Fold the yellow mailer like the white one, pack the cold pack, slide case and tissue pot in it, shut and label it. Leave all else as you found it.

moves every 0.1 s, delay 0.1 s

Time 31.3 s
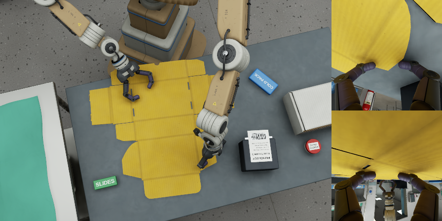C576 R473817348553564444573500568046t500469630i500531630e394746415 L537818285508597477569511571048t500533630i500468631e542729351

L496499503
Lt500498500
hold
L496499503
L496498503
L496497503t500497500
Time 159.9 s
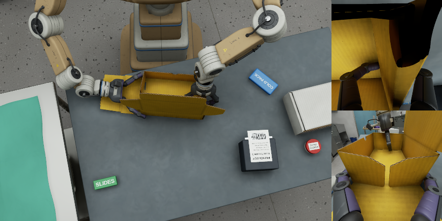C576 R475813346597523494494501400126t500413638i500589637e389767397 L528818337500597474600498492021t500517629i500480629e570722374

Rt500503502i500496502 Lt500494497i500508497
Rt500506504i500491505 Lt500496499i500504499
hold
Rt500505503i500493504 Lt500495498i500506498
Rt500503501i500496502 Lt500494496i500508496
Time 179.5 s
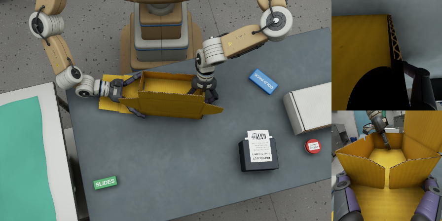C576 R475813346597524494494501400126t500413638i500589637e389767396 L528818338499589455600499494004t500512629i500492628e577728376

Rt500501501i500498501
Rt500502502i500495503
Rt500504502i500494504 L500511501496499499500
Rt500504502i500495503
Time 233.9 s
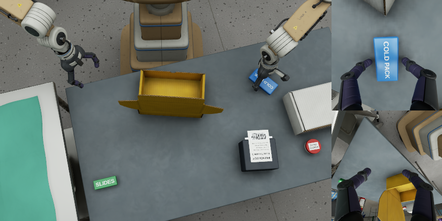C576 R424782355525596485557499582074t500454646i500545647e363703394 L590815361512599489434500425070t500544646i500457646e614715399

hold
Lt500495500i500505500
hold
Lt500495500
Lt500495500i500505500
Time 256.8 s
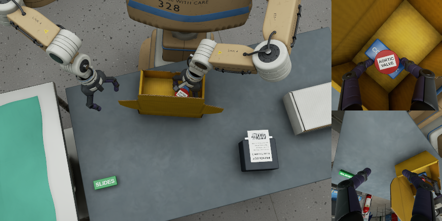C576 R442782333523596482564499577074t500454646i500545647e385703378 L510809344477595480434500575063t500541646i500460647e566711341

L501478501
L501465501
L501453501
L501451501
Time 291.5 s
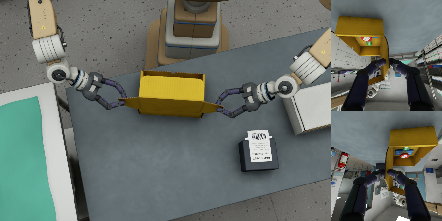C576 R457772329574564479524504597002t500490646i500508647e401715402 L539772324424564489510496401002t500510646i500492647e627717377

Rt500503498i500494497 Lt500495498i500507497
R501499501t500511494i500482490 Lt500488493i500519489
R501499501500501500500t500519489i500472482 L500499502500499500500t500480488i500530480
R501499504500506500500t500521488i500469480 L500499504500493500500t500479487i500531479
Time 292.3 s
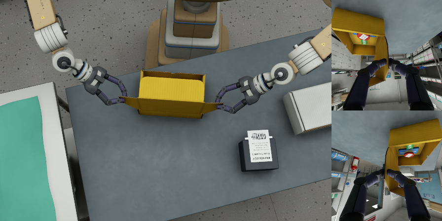C576 R457773332568563463545504589000t500492645i500505646e395718410 L539773326428563473533496406000t500508645i500494646e633720380

R508500516499528498500 L496500516499473501500
R510500516499526498500 L494501517499474501500
R513500517499524499500 L492501518499475502500
R516500516500520499500 L489501517500479501500
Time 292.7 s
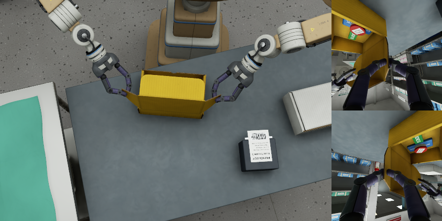C576 R460773337550562439576504565000t500492645i500505646e389720421 L537773332443562446566497425000t500508645i500494646e633721380

R518500514500516499500 L486500516500484501500
R517500511500510499500 L486500513499490500500
R515499508499505500500 L489499510499494500500
R510499505500502500500 L494499506
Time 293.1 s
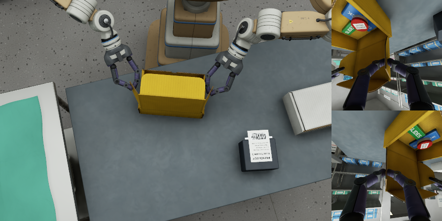C576 R466774342537561430588502548000t500492645i500505646e390722419 L532774338454561435580497441000t500507645i500494646e620720374

L498499503
hold
hold
hold
R506499501500498501500t500515492i500477487 L496499503500502499500t500485493i500524486
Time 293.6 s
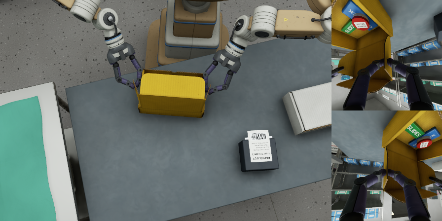C576 R467773343536561429589502546000t500492645i500505646e391722417 L531774339455560434581497442000t500507645i500494646e616720373

R509498502500496501500t500505498i500492497 L493499504500503499500t500495498i500509496
R512498503500494501500t500499500i500501500 L490499505501505500500t500501500i500499500
R515498503500493501500t500497500i500503499 L488499506501506500500t500503500i500497500e498500500
R516498502500492501500t500495500i500504499 L488499505500508499500t500504500i500496499
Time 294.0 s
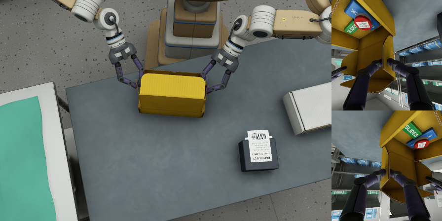C576 R469773344538561431587502550000t500491645i500507647e392722416 L528774340453561436579497439000t500509645i500492647e615720372

R515498500499492501500t500482500i500519499 L488499503500509499500t500517500i500483499
R514499499499491501500t500477500i500528499 L488499502500509500500t500525499i500474498
R514499499500490500500t500475499i500521500 L488498501500510500500t500525498
R511499499500490500500t500481499i500510501 L491498500500510500500t500518498i500489500
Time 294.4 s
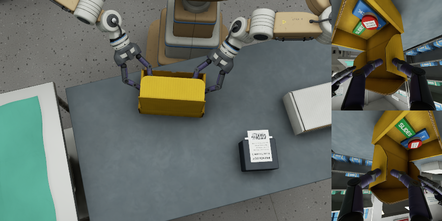C576 R475773344545561435580504559030t500474645i500521646e393722413 L523774341446561442572497430030t500525646i500479646e615721372

R508499500500490501500t500489499 L494498500500510500500t500510499i500499501
R504499501500490501500 L498498501500510500500t500503500
R501498502500490501500t500501501 L501499503500510500500t500498501
R496498505500489500500t500505501 L506499505499510500500t500494501
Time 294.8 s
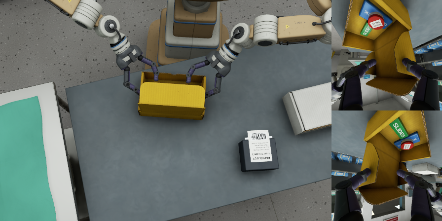C576 R479773344554561442571504570060t500455644i500532647e394723413 L519773341439562451561496421060t500545644i500468647e618722373

R491499506500489500500t500508502 L511499506499511499500t500492501
R486499506500488501500t500509501 L517499505500512499500t500491501
R483499505500488501500t500508501e495494509 L520499503500513499500t500491501
R480499503500487501500t500507500 L523499500500513500500t500492501
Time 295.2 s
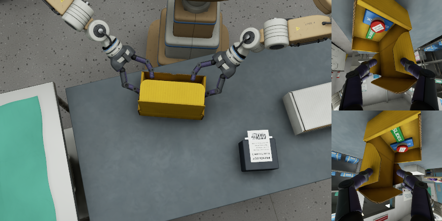C576 R475773346562562452558505581054t500460646i500531647e391722417 L523774343433562460547495412053t500539645i500469647e626722376

R479498500499487501500t500506500 L523498496500513500500t500493500
R477496497497485502500t500505500 L523497493497515499500
R478495494494483503500 L522495490493517498500
R478493491490480505500t500501500 L523493488489520497500t500501500
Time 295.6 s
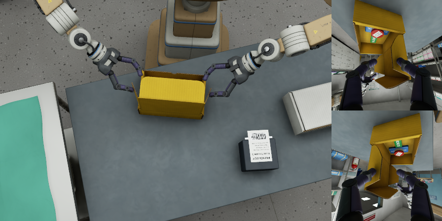C576 R466773346569562464541507591047t500467646i500531647e390720420 L533773342426562474528493404045t500531646i500469647e635722381

R479491490487478506500 L522491487486522496500t500501500
R482491491487480505500 L518492489487520496500
R487493494489485504500 L514493492489515497500
R493496497494492503500 L508495496494509499500
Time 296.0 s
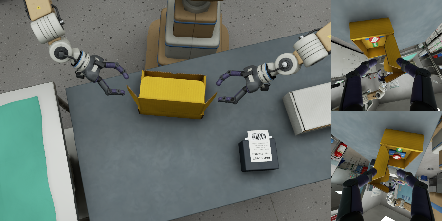C576 R457770342574562475511525596046t500469646i500531647e392717416 L541770336423563485499475403045t500531646i500469647e638718383

R498497500 L503498500498503500500
hold
R501499502500500500500
R501499500499499500500 L500498500500500500500
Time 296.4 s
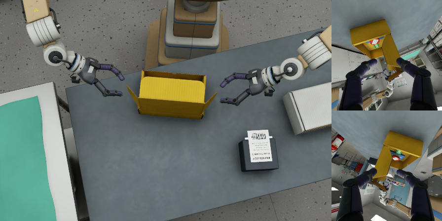C576 R454769341575563477504530595046t500469646i500531647e393715414 L543770335423563488491470405045t500531646i500469647e638717383

R502498493497496501500 L499498494498504499500
R504497485495493502500 L496498486495508498500
R505497477493490503500 L493498478493512498500
R506497474492488504500 L492498475492514498500
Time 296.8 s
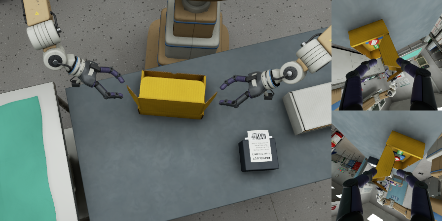C576 R455769336575563480496535594046t500469646i500531647e398714406 L542769331423563491482466408045t500531646i500469647e631715379

R510497479493489504500 L490496479492512498500
R514497487494492503500 L487497487493509499500
R517497499497496502500 L485497499496505499500
R520497507 L483498507498503499500
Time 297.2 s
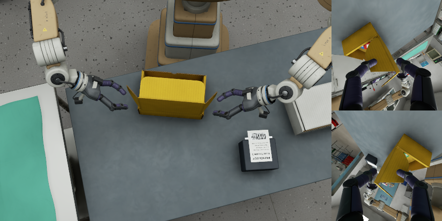C576 R460769328575565485481543588046t500469646i500531647e406711398 L537769323424564498467457416045t500531646i500469647e620712374

R521499510499500500500 L482499511
R521499509 L481499511
R519499507 L483499509
R516498505 L487499507
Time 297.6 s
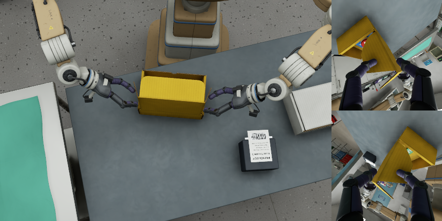C576 R467769331575565485480544588046t500469646i500531647e405713399 L530769326424565498465457417045t500531646i500469647e618713373

R510498503i500499500 L494499504
hold
L500498502
hold
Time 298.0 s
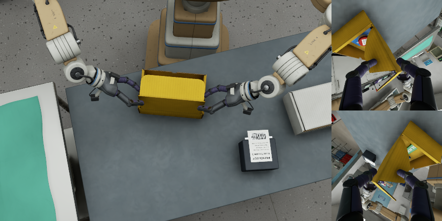C576 R471769332575565485480544588047t500469646i500532647e405713399 L526769327424565498465457417045t500531646i500469647e616713373

hold
R502501506496498501500i500498499 L500501507495502501500e505499500
R503503512491496501500i500497499e492502510 L500503512490504501500i500500499
R504506517487495501500 L501506517488504501500
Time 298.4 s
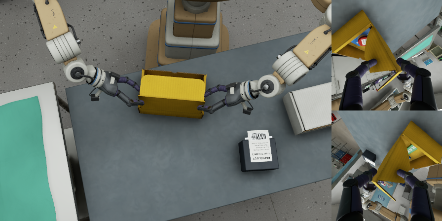C576 R471769333575565484478547585045t500469646i500531646e402714401 L526770329424565497463453420045t500531646i500469647e619712373

R504508520486496500500 L502508520486504502500
R503510521487497499500 L502510521487504503500
R503511520488497499500i500500501 L502511520489503504500
R502512519489497499500 L503513519490503504500i500500501
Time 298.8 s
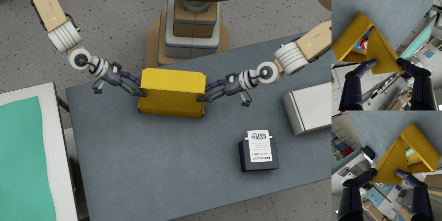C576 R472773340575561477473561575045t500468646i500529646e396717408 L526773335422562490460439431046t500532646i500469646e625715376

R502513518489497498500i500501501 L503513518489503504500
R502514517489497498500 L503514517489503503500t500495499i500506500
R502514516489497499500 L502515516490504503500t500492498i500511498
R502512513491497500500t500501499i500501500 L502513513491504503500i500509498
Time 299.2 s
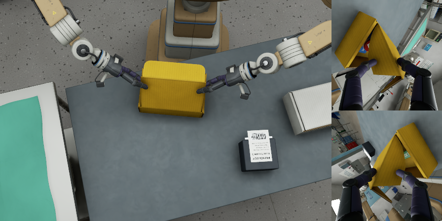C576 R473779348578555470471574560046t500468646i500530647e391723418 L527779343418555483461426446045t500532646i500470646e633723380

R501510510493497499500 L502511511493502502500t500494499i500506499
R501505506496498499500t500501500 L502506507497501501500t500496500i500501500
Lt500497500i500498501
Lt500498500i500497501
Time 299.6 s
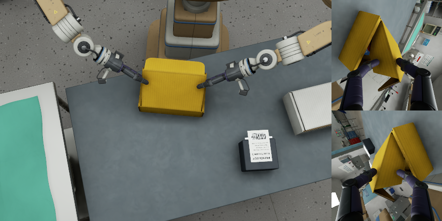C576 R473783351580551468470580552046t500469646i500531647e390725420 L527783347416552482461421453038t500530646i500475645e635727381

L501500501500500500500t500499500
Li500497501
Lt500499500
L500499501t500499500
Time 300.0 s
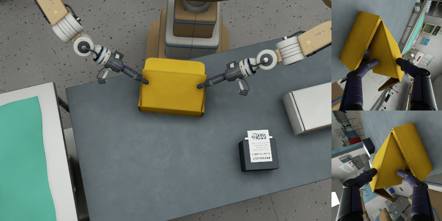C576 R473783351580551468470579553046t500469646i500532647e390725420 L527783347416552481461420453041t500530646i500472646e635727382

Ri500499500 Li500499500
R501499500 Lt500499500
hold
Ri500498500
hold
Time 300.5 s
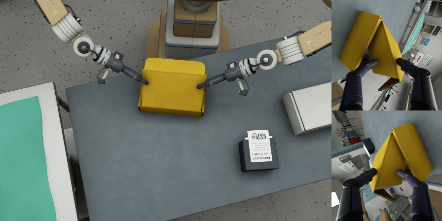C576 R473783351580552468470579553046t500469646i500532647e390725420 L527783347416552482461421453043t500531646i500471646e634727381

hold
R497496501 L501499500500502497500
R492493502500501500500 L501498500499504494500i500499500
R489489503504503501500 L502497499499505492500
R489487503510505502500 L502497500499506491500
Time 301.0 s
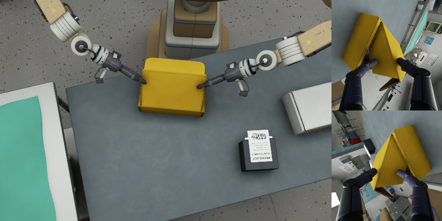C576 R471782351579552468470579554045t500469646i500531647e390724421 L528783346419556484455423455044t500531646i500470646e633724380

R493484503520509504500i500501500 L502498500499504494500
R499483503529513505500i500501500 L501499501500502497500
R503482502533516506500t500499500
R503481502535517507500e519475469
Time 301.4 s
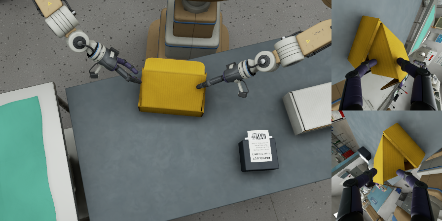C576 R468775352570568477479549584045t500469646i500531647e391717417 L528783346423562488447426458045t500532646i500469646e630720378

R502481502535517508500
R503481502535516508500
R506483502534515506500
R511485501530513505500
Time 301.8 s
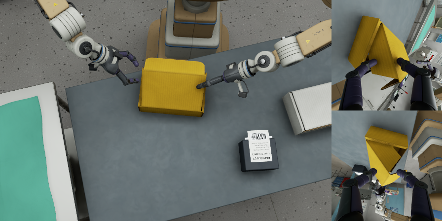C576 R468769353560580497497506600046t500468646i500531647e398709407 L528783346423562488447426458045t500532646i500469646e630720378

R521490500522509503500 Lt500500499i500499500
R530496500513504501500
R531502500506501500500
R526507501
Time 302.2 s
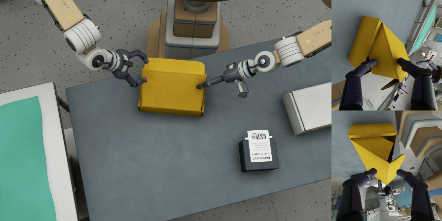C576 R477766353558580513508478597046t500468646i500531647e410705395 L528783346423562488447426458047t500533646i500469646e630720378

R519513502499500500500 Lt500498500
R512516503496500501500
R506517502494500502500
R502515502492500502500 Lt500497500
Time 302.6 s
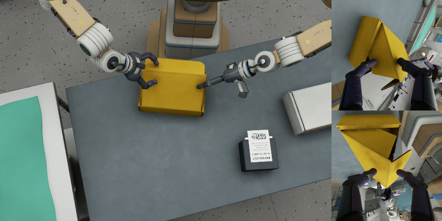C576 R484773353556582510509482598047t500468646i500532647e413709392 L528783346423562488447426458047t500532646i500469646e630720378

R501514500491500502500
R500514498492500502500i500499500
R500512497494500502500i500498500 Lt500500501
R500509497496500501500t500501500 Lt500501500
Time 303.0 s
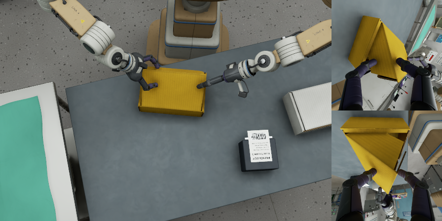C576 R485779352554584502508492599049t500468646i500534647e412712393 L528783346423562488447426458045t500530646i500469646e630720378

R500505499t500505499i500492499
Rt500509498i500486497
Rt500511497i500480495
Rt500509498i500484496
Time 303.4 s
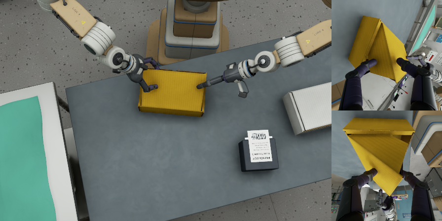C576 R485780351554584500509494599044t500470645i500532646e411713393 L528783346423562488447426458046t500531646i500469646e630720378

Rt500507499i500490498
R499500502500500500500t500504500i500497500
Rt500502500i500499500 L500498501
Rt500501500i500501500 L499498501
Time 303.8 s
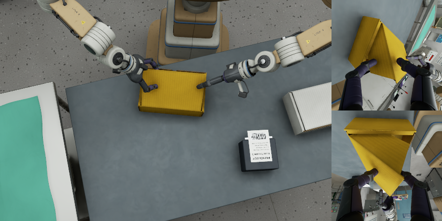C576 R485781351554584499509495600039t500472645i500528646e411713393 L528783346423562488447426458046t500531646i500469646e630720378

hold
R500500502t500501500i500499500
Rt500500501i500498500
Ri500498500
